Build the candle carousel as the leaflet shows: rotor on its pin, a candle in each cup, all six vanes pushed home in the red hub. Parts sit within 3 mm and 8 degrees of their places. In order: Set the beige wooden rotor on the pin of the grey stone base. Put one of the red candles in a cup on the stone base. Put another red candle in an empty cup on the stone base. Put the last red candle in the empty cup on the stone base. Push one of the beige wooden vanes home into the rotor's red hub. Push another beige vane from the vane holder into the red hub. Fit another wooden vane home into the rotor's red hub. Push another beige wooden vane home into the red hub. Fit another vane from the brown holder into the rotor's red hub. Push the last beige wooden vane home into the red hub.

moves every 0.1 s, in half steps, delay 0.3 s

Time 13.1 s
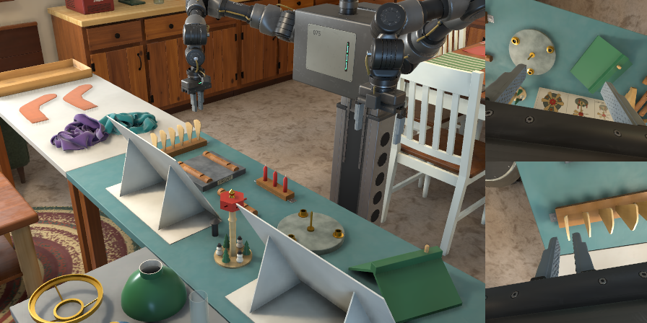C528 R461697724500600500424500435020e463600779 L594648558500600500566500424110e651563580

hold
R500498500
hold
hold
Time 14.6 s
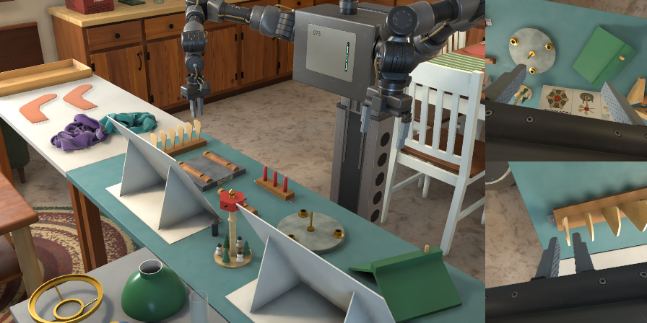C528 R461702725500600500423500437020e462606779 L596649554493600498555502417110e656565580

L525520462488538518500e557528503
L525524462483542518500e559534502
L525528462480544519500e562540503
L523532460478548520500e564544504
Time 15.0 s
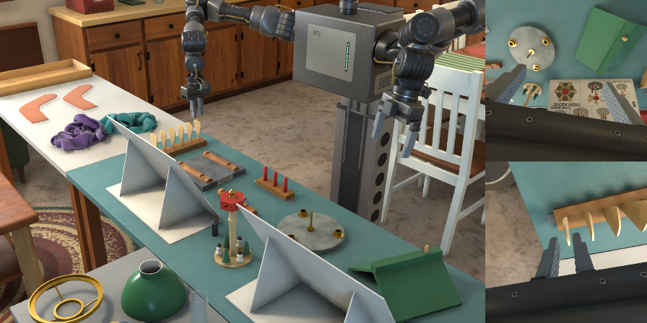C528 R461701725500600500423500437020e462606779 L601651547482598495536502407110e665568581

L521536461474550521500e562550505
L518540465472550520500e560558504
L512544467465552521500e560566504
L505548470463552520500e555570501
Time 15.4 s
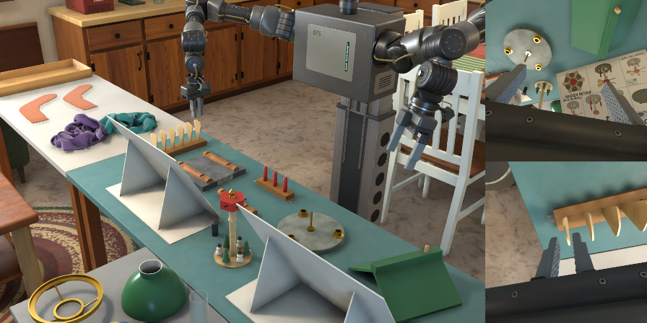C528 R461701725500600500423500437020e462606779 L605657539467594491506492400110e677575581

L498554473458552519500e548576500
L488556477455552516500e540580499
L480558482450552516500e533584497
L471558486448550515500e526586496
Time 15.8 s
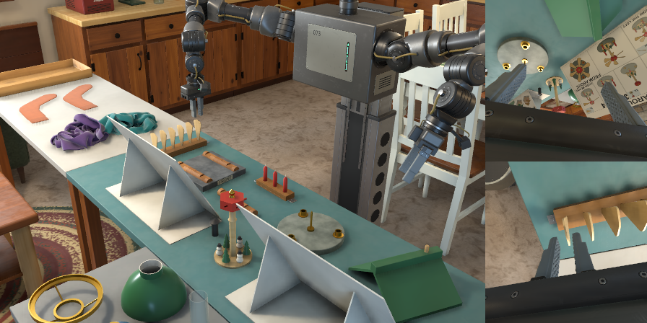C528 R461701725500600500423500437020e462606779 L607666533450585485475469408110e688587582

L462558492447548513500e517586493
L452558498444548510500e507590491
L442554502440546507500e497586488
L434552508438544508500
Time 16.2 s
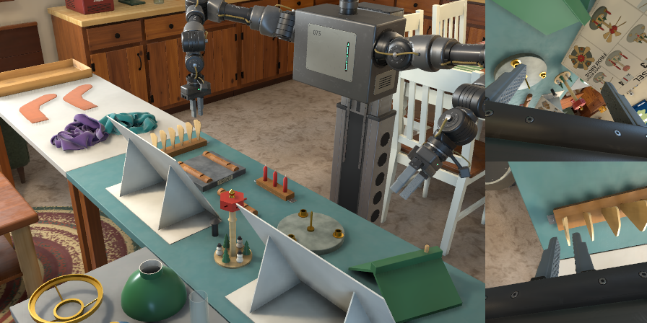C528 R461701725500600500423500437020e462606779 L603677529436573478452439437110e694603581

L429548512439540505500
L425544518439538503500e474576485
L418536522438536502500e465574484
L413530525437536500500e460562482
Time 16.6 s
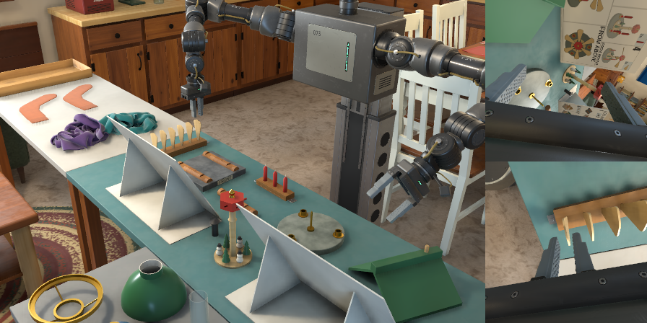C528 R461701725500600500423500437020e462606779 L592688530424560474443420481110e694620579

L413530531438534497500e454564482
L413520531438530497500e449556482
L417516534440528496500e448548483
L419510535443526497500e445538481
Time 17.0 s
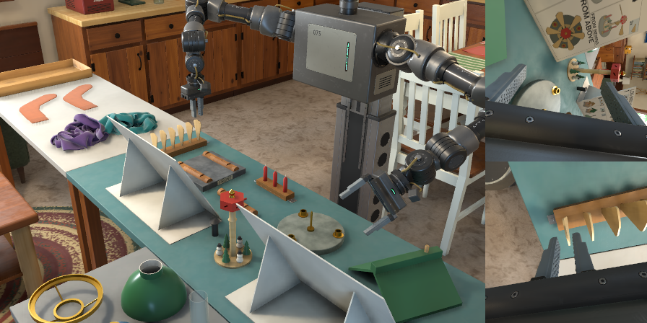C528 R461701725500600500423500437020e462606779 L576695534417548471445422528110e688634576

L423506534445524497500e446536483
L427504534448522495500e446532485
L432502534450518494500e450530488
L438498534453516495500e449518486
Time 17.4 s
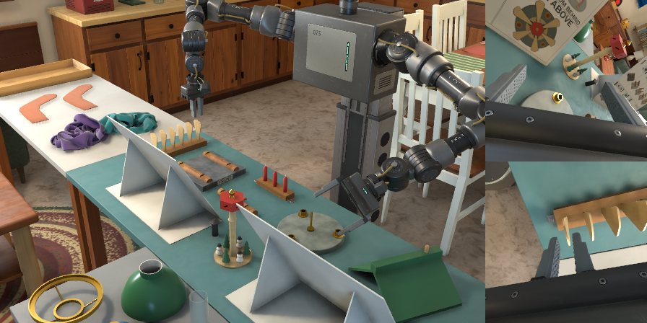C528 R461701725500600500423500437020e462605779 L560698540413538470452442566110e678644573

L444496532457516496500e452514487
L451494529461514494500e457510490
L457496526465512495500e462510492
L464496523470510495500e465508493
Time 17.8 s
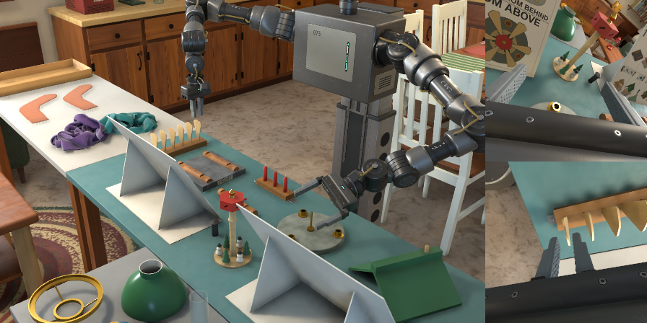C528 R461701725500600500423500437020e462606779 L547698547410531469460469586110e668649570

L468494517475508497500e472506494
L476496514481506497500e474504495
L483498511486504497500e481502497
L489498509490504497500
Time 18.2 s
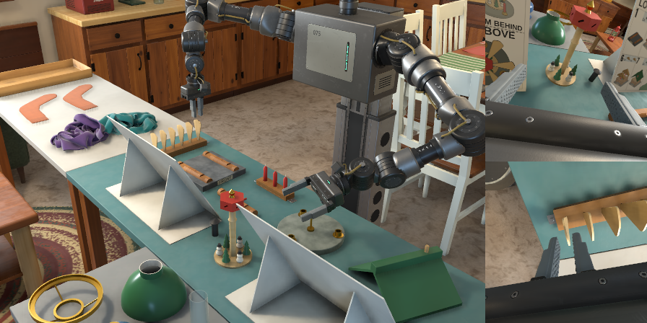C528 R461702725500600500423500437020e462606779 L539697552409527470467491594110e660651568

hold
L498498501498500501500
hold
hold
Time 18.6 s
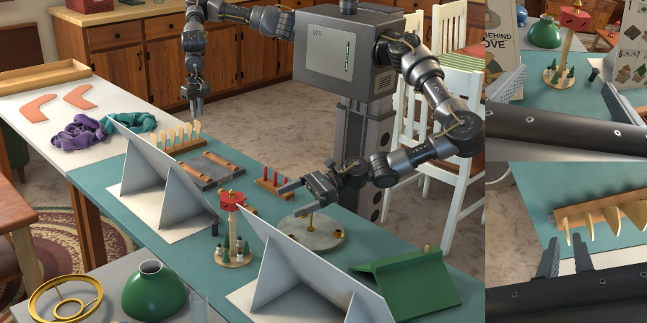C528 R461701725500600500423500437020e462606779 L535696554408526471469500595110e656652567

hold
hold
hold
L502500499
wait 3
L487504495500500500460
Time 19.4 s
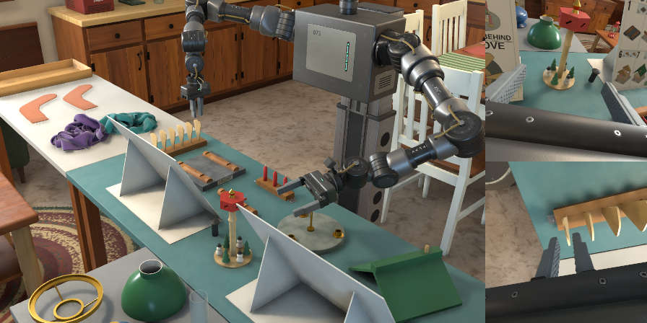C528 R461701725500600500423500437020e462606779 L535696554408526470469500595110e656652567

L470508491500500500460
L448514484500500500460
L436518481500500500460
L428520477500500500460
L428520477500500500473
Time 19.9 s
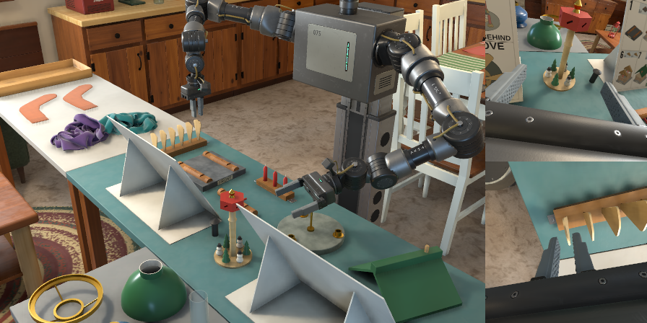C528 R461701725500600500423500437020e462606779 L533697553408526470469500595102e654653567

L427520476
L427520476
L428520477
L431520479
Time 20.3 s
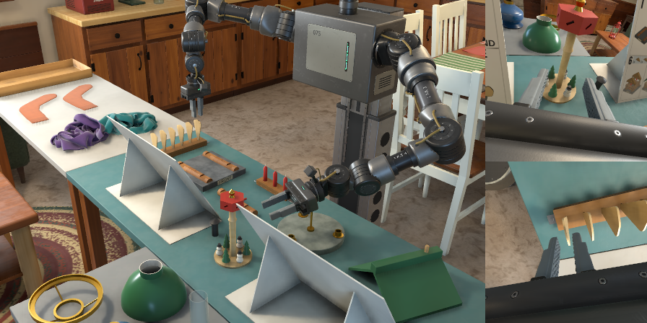C528 R461701725500600500423500437020e462606779 L520701549408526470469500595046e642657567

L436518481
L440516481
L453514485
L464510486
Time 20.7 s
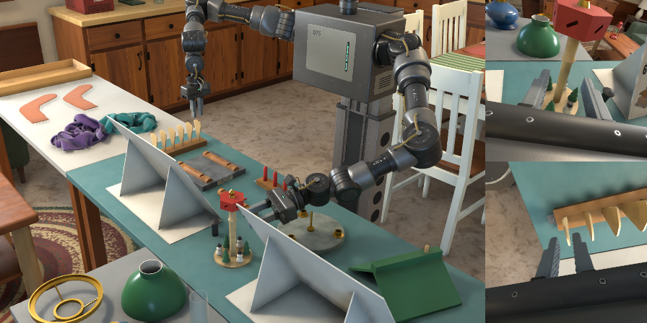C528 R461701725500600500423500437020e462606779 L506705544408526471469500595046e627661570

L480506493
hold
L500500500
L502498499500500500460
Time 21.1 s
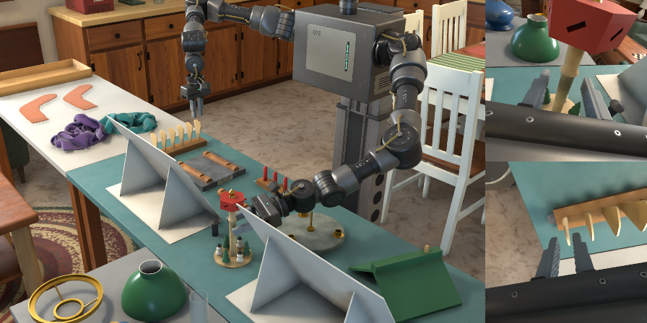C528 R461702725500600500423500437020e462606779 L496708541408526471469500595046e616663573

L502500499500500500460
L500500500500500500460
L501500502500500500460
hold
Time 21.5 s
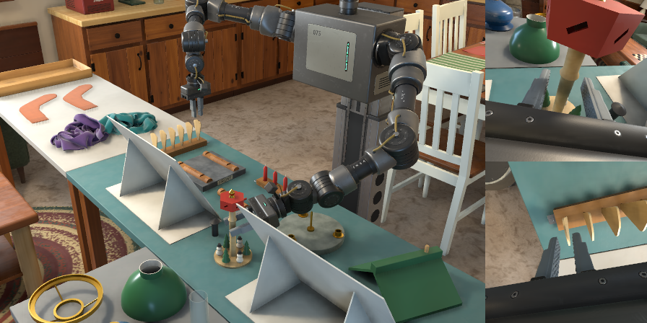C528 R461701725500600500423500437020e462606779 L495708540408526470469500595046e615664573

hold
hold
hold
L500482500e503482490
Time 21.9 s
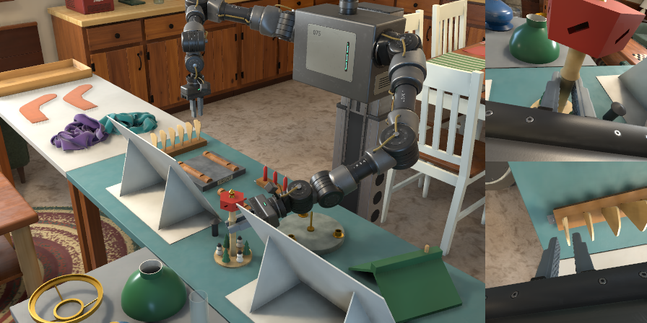C528 R461701725500600500423500437020e462606779 L495708541408526470469500595017e615664573

L500462500
L499440498
L503430501
L504412500500500500500
L514402503
L530394509
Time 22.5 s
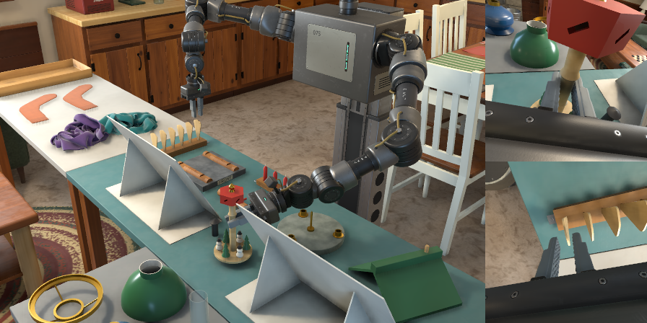C528 R461702725500600500423500437020e462606779 L495702541408526470469500595017e616659571

L551398518500498500500
L575416525
L595440532500498500500
L609466535500498500500
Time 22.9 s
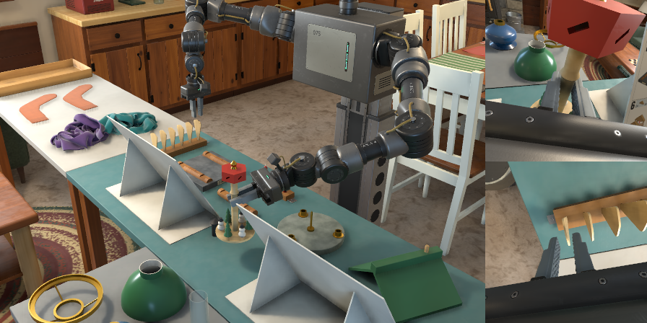C528 R461702725500600500423500437020e462606779 L498684541408526470469500595017e623650566

L615486537500496500500
L617504539500496500500
L617514539501496502500e604490516
L616522535501494502500
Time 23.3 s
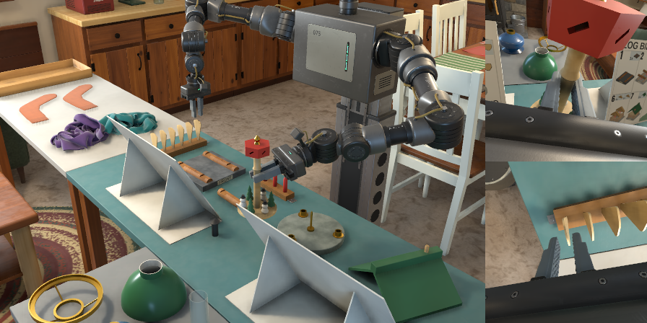C528 R461702725500600500423500437020e462606779 L514671547409526468467500594017e641642563

L615526533500494500500
L616528530500494500500
L618530530500494500500
L619532527500492500500
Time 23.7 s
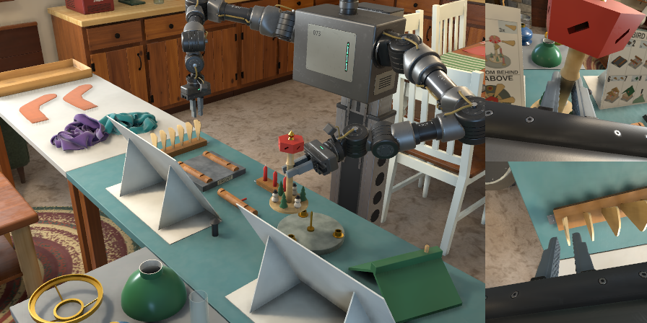C528 R461701725500600500423500437020e462606779 L537673554410526465464500593017e661640565

L618532523500490500500
L612526515500490500500
L601522509500492500500
L580514504
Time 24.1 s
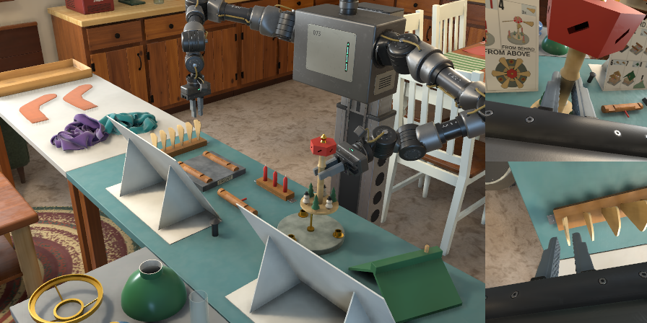C528 R461701725500600500423500437020e462606779 L559678560412526461460500592017e679638572

L553510502501496502500
L526506500
L509504501500498500500
L500500500
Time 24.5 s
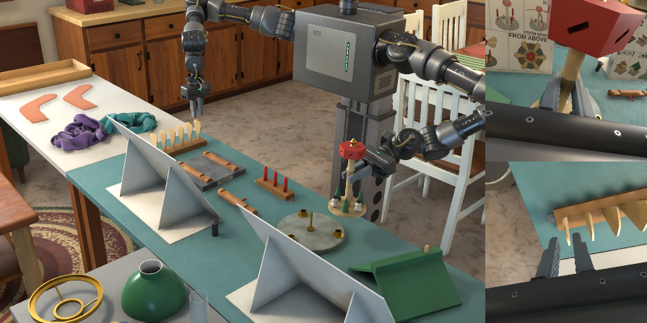C528 R461701725500600500423500437020e462606779 L579682562414526457455500589017e691632578

hold
hold
L486500502
L465500504
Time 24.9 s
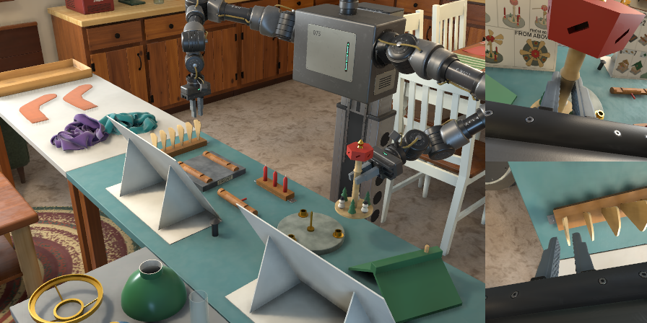C528 R461702725500600500423500437020e462606779 L582683562414526456454500589017e693631579

L438502506
L419502509
L407500510e425556470
L409500509e421550472
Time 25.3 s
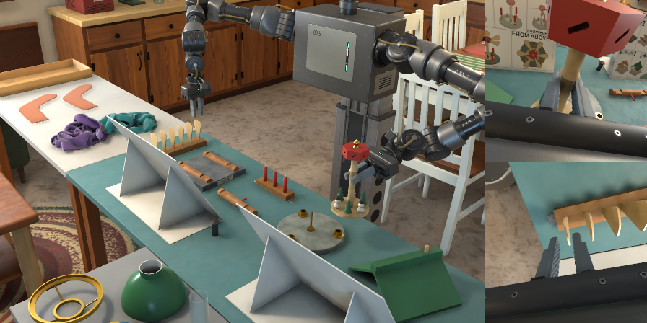C528 R461701725500600500423500437020e462606779 L578683563414526456454500589017e691633578

L421502508e430540477
L440506507e445534486
L461510505e460526492
L474514504e468522496
